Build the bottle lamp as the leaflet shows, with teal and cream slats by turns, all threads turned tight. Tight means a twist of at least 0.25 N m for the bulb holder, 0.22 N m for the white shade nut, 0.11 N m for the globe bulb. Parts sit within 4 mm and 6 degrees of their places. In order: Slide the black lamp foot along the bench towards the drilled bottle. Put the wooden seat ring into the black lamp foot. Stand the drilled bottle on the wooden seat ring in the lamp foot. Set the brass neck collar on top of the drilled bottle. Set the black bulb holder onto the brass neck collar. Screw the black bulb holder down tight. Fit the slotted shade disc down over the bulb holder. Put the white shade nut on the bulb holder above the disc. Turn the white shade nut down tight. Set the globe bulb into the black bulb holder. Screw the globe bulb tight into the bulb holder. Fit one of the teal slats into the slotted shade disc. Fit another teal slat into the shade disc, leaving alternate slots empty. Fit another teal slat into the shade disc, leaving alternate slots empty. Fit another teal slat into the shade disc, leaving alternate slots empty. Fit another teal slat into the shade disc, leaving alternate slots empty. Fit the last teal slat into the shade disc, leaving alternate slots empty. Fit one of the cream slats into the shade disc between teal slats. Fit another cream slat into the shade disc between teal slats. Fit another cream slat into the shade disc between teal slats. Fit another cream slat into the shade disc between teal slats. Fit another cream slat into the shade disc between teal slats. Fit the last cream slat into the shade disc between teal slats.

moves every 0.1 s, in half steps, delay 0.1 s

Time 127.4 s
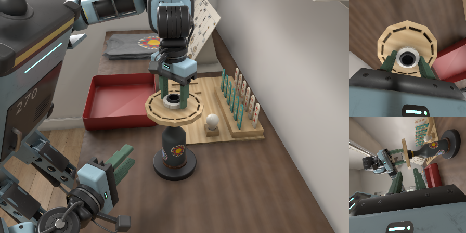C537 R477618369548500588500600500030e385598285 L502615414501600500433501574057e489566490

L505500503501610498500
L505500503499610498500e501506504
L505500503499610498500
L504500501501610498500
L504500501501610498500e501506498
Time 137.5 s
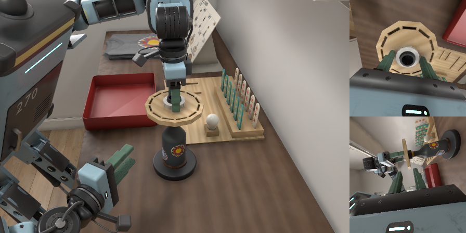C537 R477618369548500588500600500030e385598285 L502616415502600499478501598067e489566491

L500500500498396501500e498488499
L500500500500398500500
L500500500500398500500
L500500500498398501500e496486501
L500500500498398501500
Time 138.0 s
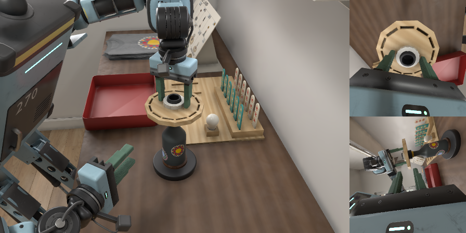C537 R477617369548500588500600500030e385598285 L502616415502600500407502538067e488563491

L500500500498396501500
L500500500498398501500e496484499
L500500500498398501500
L500498500498396501500
L498502501499396502500e495482495
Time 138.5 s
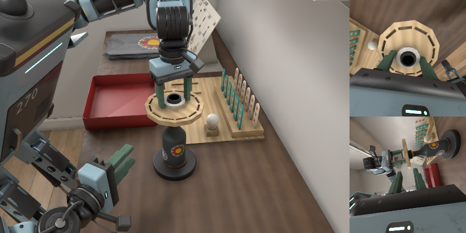C537 R477617369548500588500600500030e385598285 L502615415502600499421501438067e487559491

L500500500499396502500
L500498500500398500500
L500500500500398500500e493482498
L500500500498398501500
L500500500498396501500
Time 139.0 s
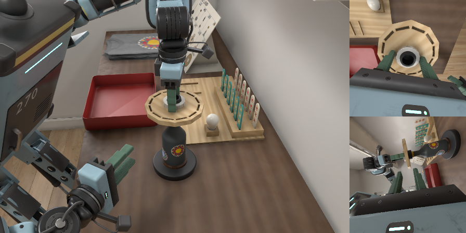C537 R477618369548500588500600500030e385598285 L502615415502600500496500400067e486554490

L500500500498398501500e491478498
L500500500498410501500
L500500500500448500500
hold
L500500500500498500500
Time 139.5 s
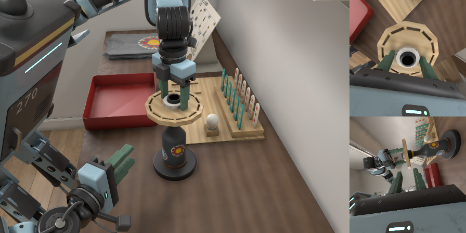C537 R477618369548500588500600500030e385598285 L502616415502600500570499428067e484550489

L500500500500500500485
hold
hold
hold
L500500500500502500500
L500500500500532500500
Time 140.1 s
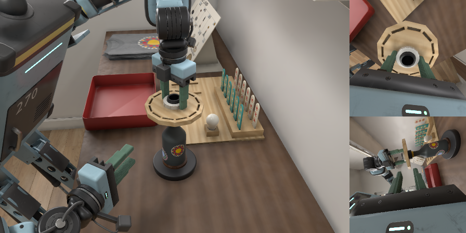C537 R477618369548500588500600500030e385598285 L502616415502600500570499428057e484550489

L500500500500572500500e505512503
L500500500500596500500
L498500501502602499500
L498500501502602499500e506516500
L498500501502602499500
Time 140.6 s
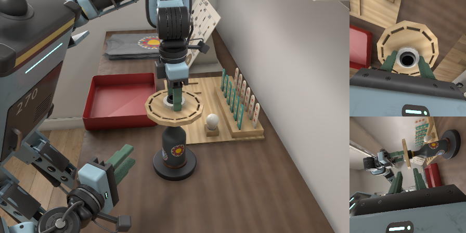C537 R477618369548500588500600500030e385598285 L502616415502600499504499400057e486555490

L499500502502604499500
L499500502502604499500e504512501
L499500502504602499500
L501500502503604497500
L501498502503604497500e504514499
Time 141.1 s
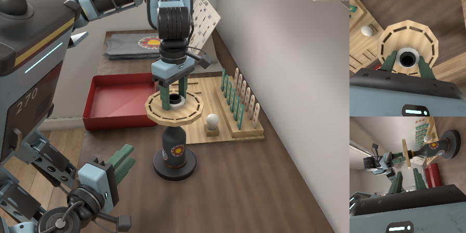C537 R477617369548500588500600500030e385598285 L502616414501600499427500432057e487558491

L501500502503604497500
L501498502501604498500e502510501
L501498502501602498500
L501498502501602496500
L501498502501602496500e502510501
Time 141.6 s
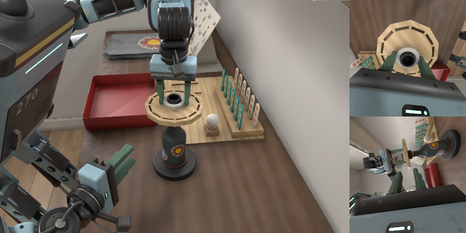C537 R477618369548500588500600500030e385598285 L502616414501600500405501531057e488564491

L501498502501604498500
L501498502501604498500e501506504
L502498501499604498500
L502498501499602498500e502508501
L502498501499602498500
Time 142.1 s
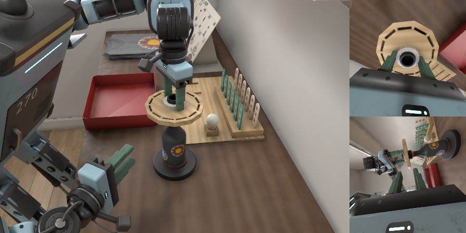C537 R477617369548500588500600500030e385598285 L502616415501600500462501592056e489566491

L502498501499604498500e501504504
L502498501501604498500
L502498501501602498500
L502498501501602498500e501506498
L502498501501602498500
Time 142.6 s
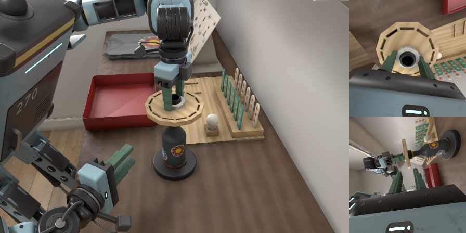C537 R477618369548500588500600500030e385598285 L502616415501600499554500584056e489569491

L501498502501574498500
L501500502502536499500
hold
hold
L501500502500502500517
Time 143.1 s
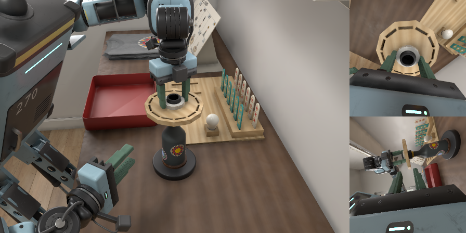C537 R477617369548500588500600500030e385598285 L502616414502600499588499547057e490570490

hold
hold
hold
hold
L500488500
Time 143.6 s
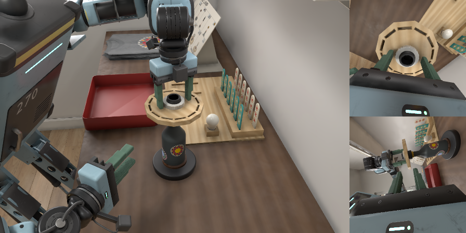C537 R477618369548500588500600500030e385598285 L502616415502600499589499546074e490570491

L500472500
L503460503500496500500
L509454510500492500500e495472503
L523462525500484500500e493474521
L536478540500474500488
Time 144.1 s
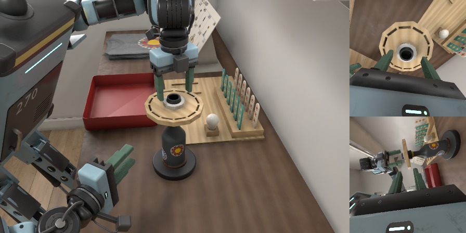C537 R477617369548500588500600500030e385598285 L503608416502600499588499548074e489566491

L545498550501468502500
L548502553500464500500
L548510555500464500500
L548514553500464500500
L548520553501464502500e499510533
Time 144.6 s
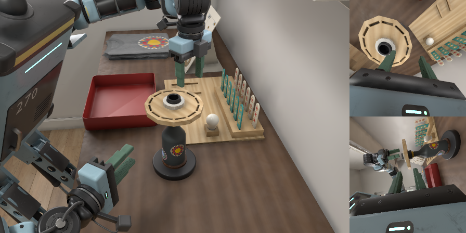C537 R477617369548500588500600500030e385598285 L515607430501600499567500574062e488567502

L550524555501464502500e496508532
L548536553500464500500
L547552552500466500500
L541572545500470500500
L535586538500474500500
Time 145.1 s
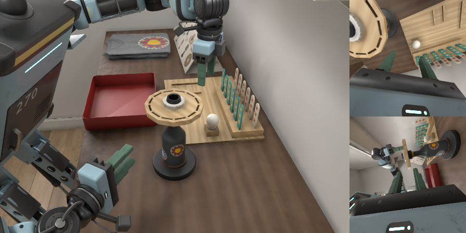C537 R477617369548500588500600500030e385598285 L528617445500600500540500592062e488573510

L527594530500480500500e500540516
L524596527500482500500e499538513
L518590520500486500500
L511584511500492500500
L505570505
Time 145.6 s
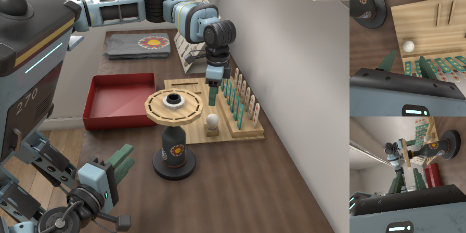C537 R477617369548500588500600500030e385598285 L534642452500600500524500597062e488584513

L502548499
L500526500499500498500
hold
L500500500
hold
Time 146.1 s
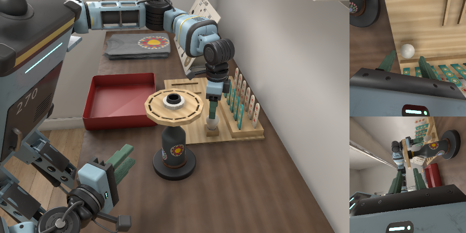C537 R477617369548500588500600500030e385598285 L535651453500600500523500597062e487588513

hold
L500512500
L500528500
L499540498
L499544498e502516491
L499540498
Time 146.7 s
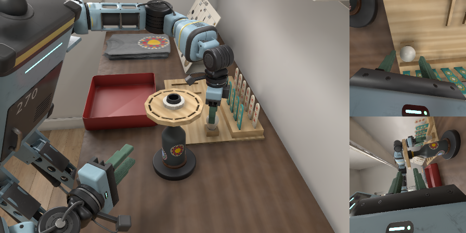C537 R477618369548500588500600500030e385598285 L535657452500600500523500597062e487590512

L500530500
L500518500
hold
L500500500
L500498500501500502477
